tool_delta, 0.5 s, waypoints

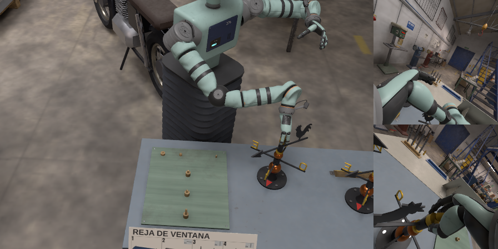R 445 1126 1124, 0 100 1, -22 1 -98, 15, tips 6 26 103, 23 51 104, 4 54 105. L 533 803 1373, -61 30 -73, -76 3 65, 81, tips 13 10 103, 18 -89 104, 3 -89 105. Base. Camera 2124, 3 68 73, 100 -4 0

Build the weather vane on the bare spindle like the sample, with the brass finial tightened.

R498502500499500559486t512532485i495486494m501482491 L501501502500500500500 B500500500
